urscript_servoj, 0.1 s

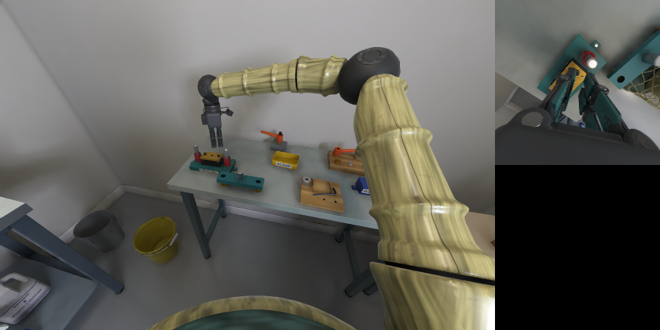R joints 119 15 64 82 121 79 142, 806 62 1000, 0 0 -100, -100 -10 0, 17. Torso joints 524. Camera 136 -9 1385, 78 -8 -62, -10 -99 0
servoj([2.0833, 0.2546, 1.1192, 1.4270, 2.1155, 1.3702, 2.4754])
rq_move(216)
set_torso([0.524])

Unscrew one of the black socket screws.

servoj([2.0626, 0.2532, 1.1119, 1.4260, 2.1165, 1.3606, 2.4720])
